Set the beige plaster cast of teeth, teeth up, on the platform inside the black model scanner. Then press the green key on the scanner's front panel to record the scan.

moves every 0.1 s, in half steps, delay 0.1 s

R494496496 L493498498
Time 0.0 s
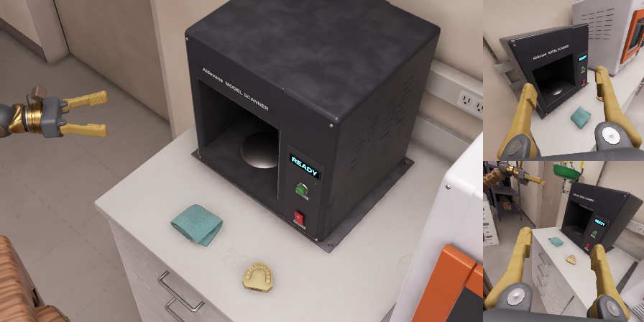C551 R484755352482505598598504518100e467714233 L424740473598508516517489402100e306778442

R499504492 L494500500
R499512492e522502530 L494510500e516492531
R498528494e523518532 L494526500e516508531
R498544494e524534531 L494542500e514522531
R498556494e527546533 L494556500e512532527
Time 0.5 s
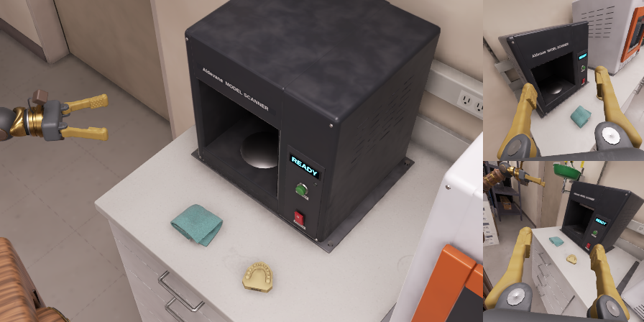C551 R485758352482506598598504517100e467716233 L424743473598508516517489402100e306780442

R498558494e526548531 L494558500e512532527
R498558494e526548531 L494558500e512534527
R496554495e524546530 L494554500e513532529
R496552495e522544530 L494552500e514532531
R496552495e522546530 L494552500e514534531
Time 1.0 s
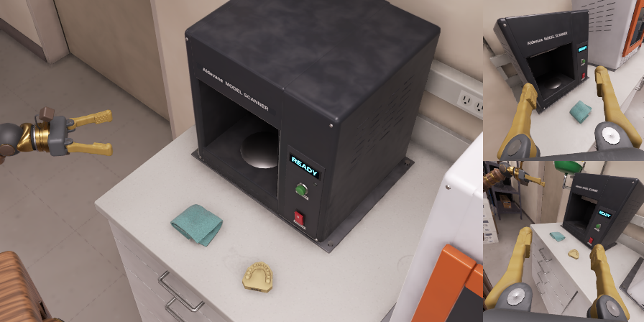C551 R485771352483506598598504517100e468728234 L424755473598508516517489402100e306791441

R498552494e521546528 L494550500e514534531
R498552494e521546528 L494552500e514534531
R498552494e521546528 L496552500e513534529
R496550495e521544528 L496550500e514532531
R496548495e521542528 L494548500e514532531
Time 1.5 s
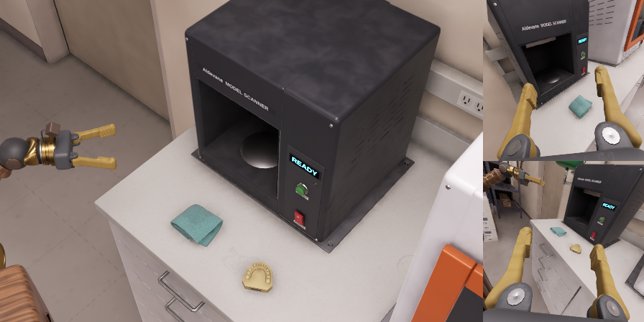C551 R485782352483506598598504517100e468740234 L424767473598508516517489402100e306803442

R496542495e519540527 L494542500e514530533
R498532494e516532526 L494532500e517522534
hold
R498506494
hold
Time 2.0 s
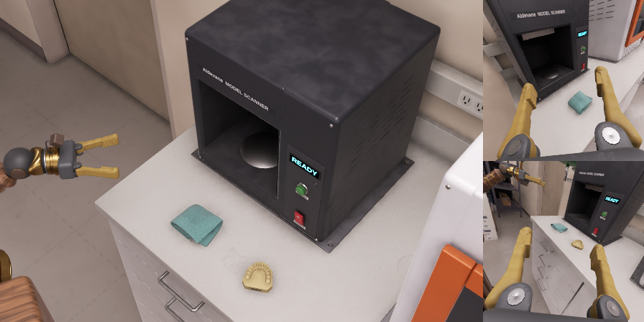C551 R485790352483506598598504517100e467749234 L424775473598508516516489402100e307812443

hold
hold
hold
L506506500499498503500
L522512501500496504500
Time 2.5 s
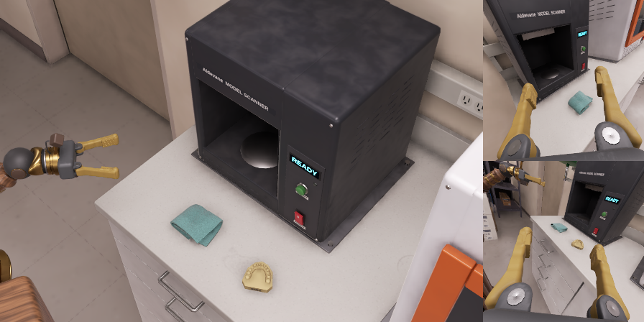C551 R485790352483506598598504517100e467749234 L424775473598508516517489402100e307812443

L551526500497492510500
L578538499497488514500
L600548495494486519500
L608552492495482521500
L604550487495482521500e605340612
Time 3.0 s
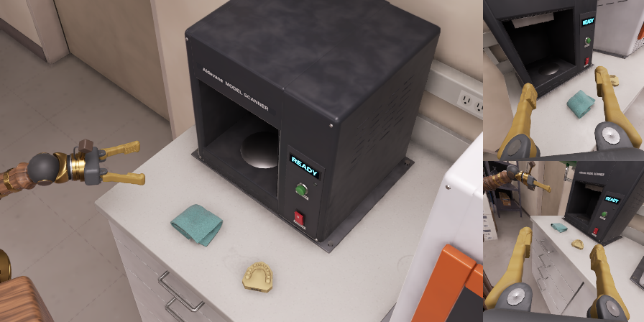C551 R485790352483506598598504517100e467749234 L439782473596518522524488404100e312805453

L594544484497480520500
L593544474497480520500e645248581
L599548461495482521500e693234550
L604554442495484521500e728258518
L607556426495484521500e748322491
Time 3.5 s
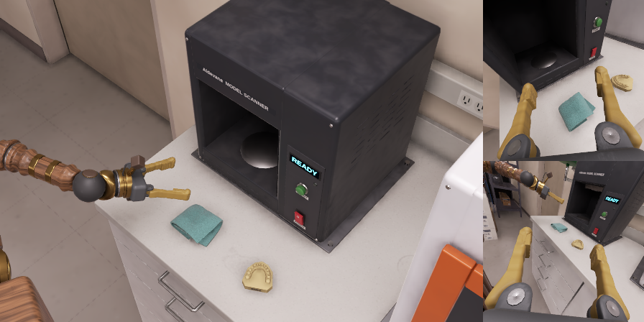C551 R484790352483506598598504517100e467749233 L461793469588533535540490409100e334769470

L599558416495484521500e746384467
L592560408494484519500
L584562403494484519500
L577562401494484519500
L571564397494484519500
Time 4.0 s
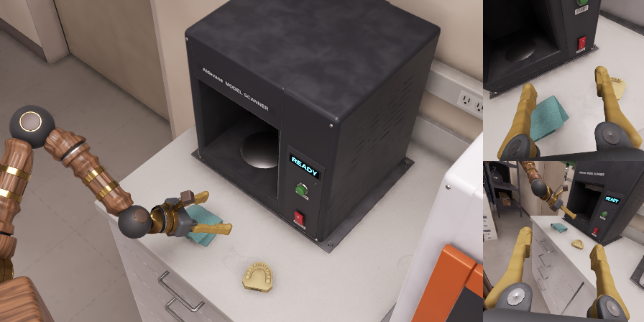C551 R485790352483506598598504517100e467749233 L482806452577547543552494415100e378742465

L568564396496486518500
L563564398495488517500
L558562402497488516500
L545550419496490512500
L531536440497494510500
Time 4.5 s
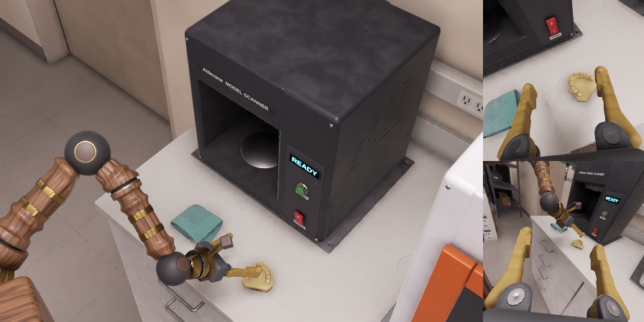C551 R485790352483506598598504517100e467749233 L497819431565557549561499421100e411744447

L517520464
L506510483
L500504494500500500500
L497500497
hold
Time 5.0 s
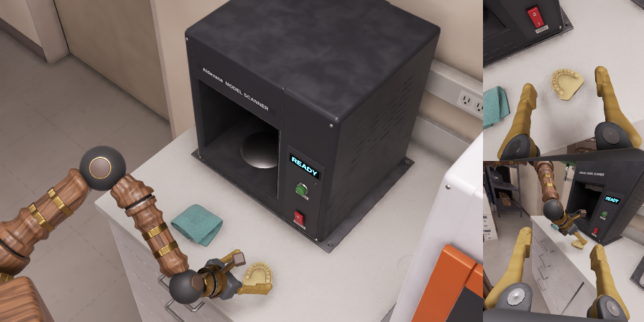C551 R485790352483506598598504517100e467749233 L501823425562560550563500422100e419747440

hold
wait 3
L495498498
hold
hold
L495498498
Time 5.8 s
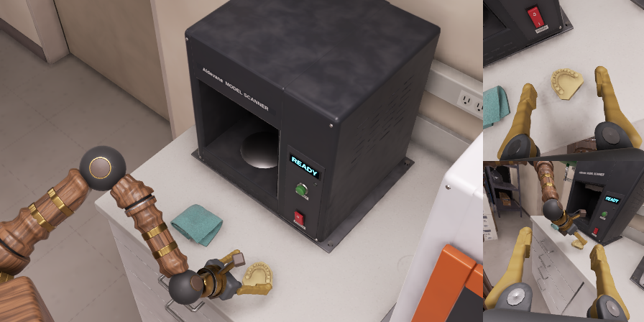C551 R485790352483506598598504517100e467749233 L501823425563560550563500422100e419747440

hold
hold
L501506502
L507516508
L516534515
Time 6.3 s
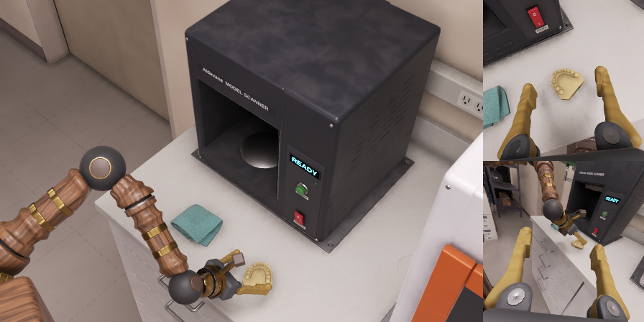C551 R485790352483506598598504517100e467749233 L501824425563560550563500422100e419747440

L525546521
L524550519
L516546515
L507536506
L501524502
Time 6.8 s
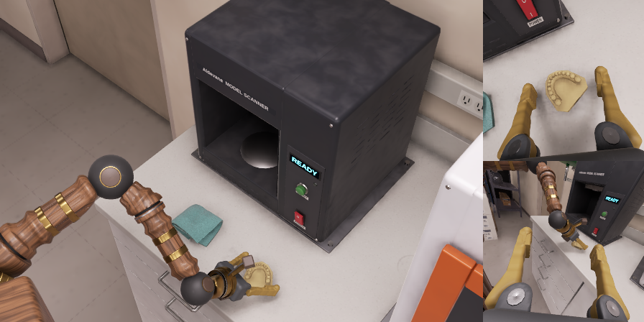C551 R485790352483506598598504517100e467749233 L506833429562560550563500422100e422754440

L497514499
hold
hold
hold
L495498498500500500460
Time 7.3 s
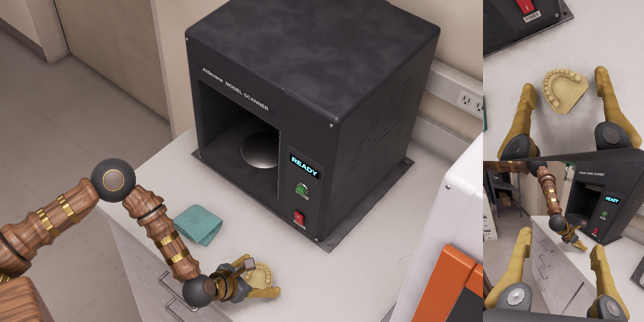C551 R485790352483506598598504517100e467749233 L506836429563560550563500422100e423756440

L495498498500500500460
L496498500500500500460
L496498500500500500460
L496500500500500500490
L496500500500500500490
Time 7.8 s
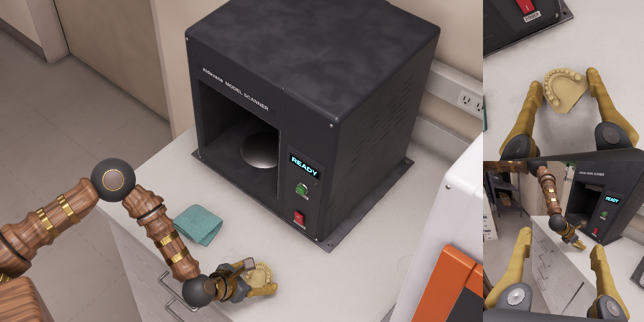C551 R485790352483506598598504517100e467749233 L506836429563560550563500422075e423756440

L497500497500500500490
hold
hold
hold
L496500500
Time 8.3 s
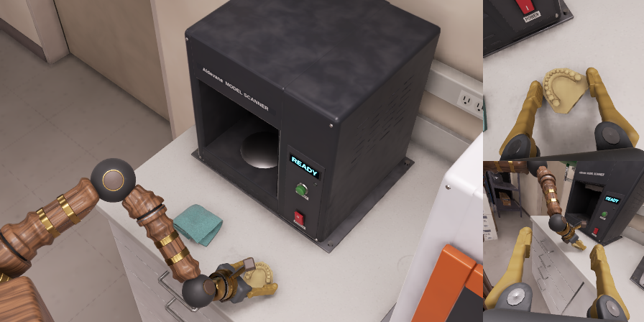C551 R485790352483506598598504517100e467749233 L506836429563560550563500422075e423756440

hold
hold
L495488498
L492474496
L492446496500498500500
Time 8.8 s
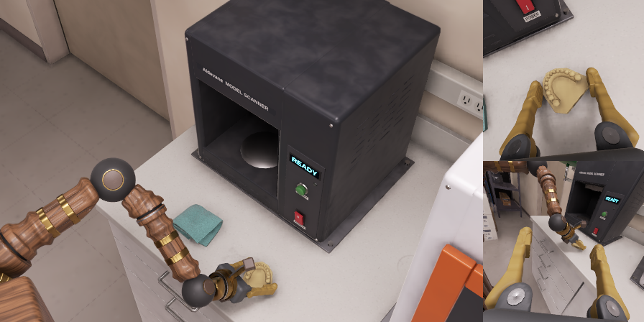C551 R485790352483506598598504517100e467749233 L506835429563560550562500422075e423756440

L492426501
L487422517500496500500
L478430540
L466446570500496500500
L455460593e446484550
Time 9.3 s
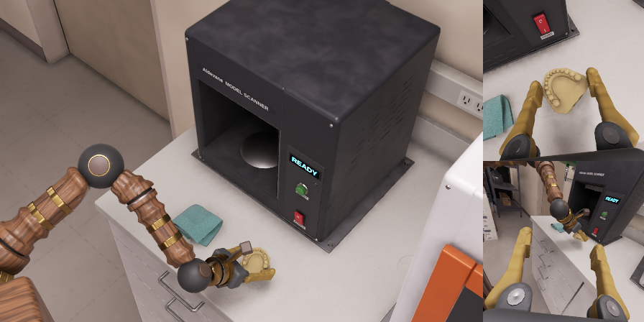C551 R485790352482506598598504517100e467749233 L504821433562560551564500423075e418748442

L448470609500496500500
L445476616
L445480616501496502500
L445482616501496502500
L445480616
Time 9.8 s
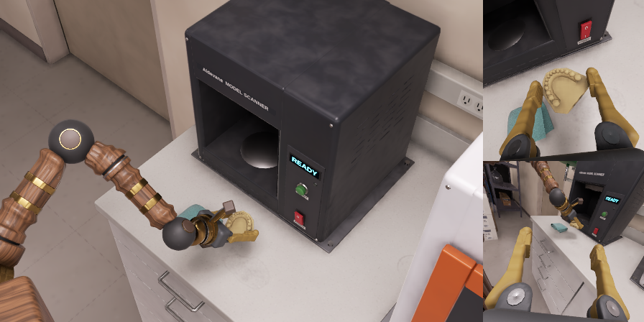C551 R485790352482506598598504517100e467749234 L494816456561560552565500424075e401743455

L445480616500496500500
L448480609502496499500
L453482598502496499500
L462488576
L473490553500496500500
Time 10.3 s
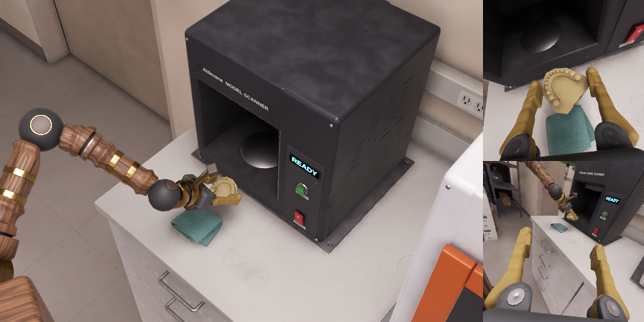C551 R485790352482506598598504517100e467749234 L484812479560560554567500426075e383744464

hold
L491494510
hold
L496498500
hold
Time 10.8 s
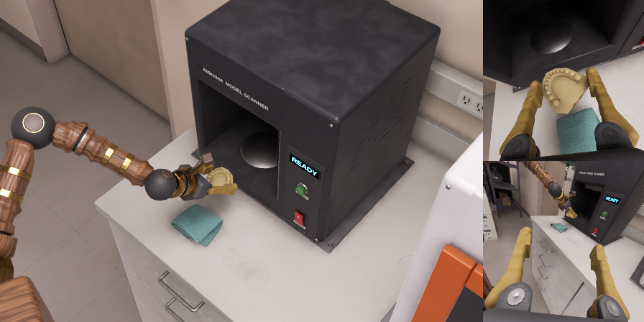C551 R485790352483506598598504517100e467749234 L482811484559560554568500427075e378744466

hold
L503498508
L513498519
L532500539
L549502557
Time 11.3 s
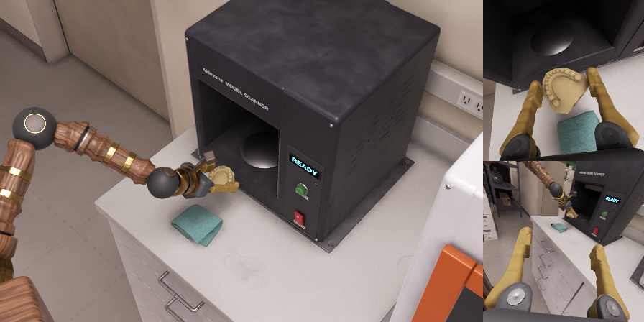C551 R485790352483506598598504517100e467749234 L484811487559560554568500427075e379745466

L564502575
L571500583
L575500587500502500500
L576500585
L571498578
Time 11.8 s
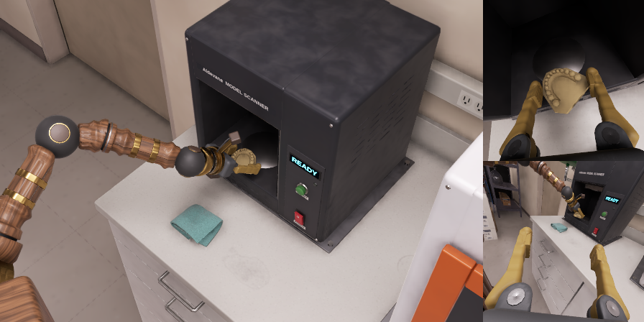C551 R485790352483506598598504517100e467749233 L498812504558561554568500427075e391748463

L563498566
L540506545
L519518523
L500522504
L492518495
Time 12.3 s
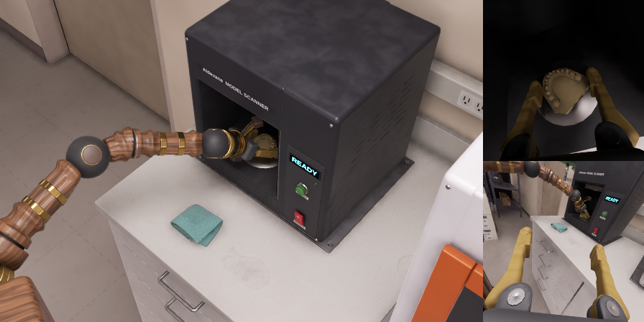C551 R485790352483506598598504517100e467749233 L511814516559561553567500426075e406758457

L488508490
hold
hold
L487498488500500500525
hold
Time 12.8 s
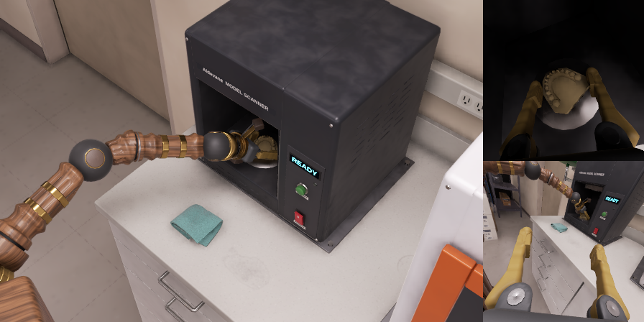C551 R485790352483506598598504517100e467749234 L511816517559561553567500426075e407760457

hold
hold
L484492487
L480488480
L469482469
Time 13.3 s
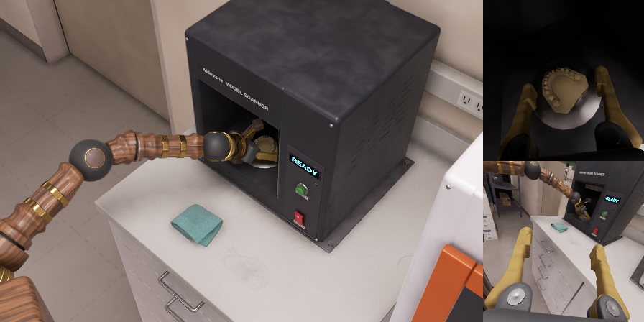C551 R485790352483506598598504517100e467749234 L511817517559561553567499426100e407761457

L448476447
L428472426503498501500
L410474407
L404482397
L406492390500500500500
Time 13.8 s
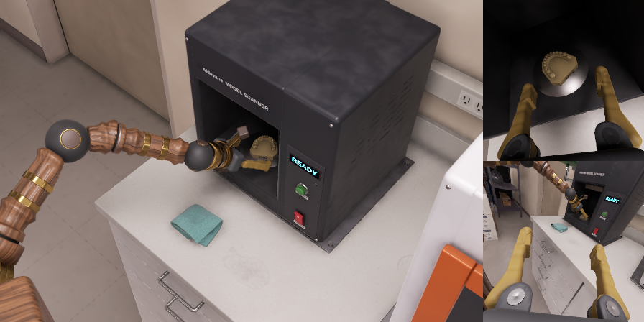C551 R485790352482506598598504517100e467749234 L500812504559560554568500426100e397748460

L417496386
L446492381499502503500
L479484380497504503460
R498498494 L524474385496510506460
L558466391496512508460
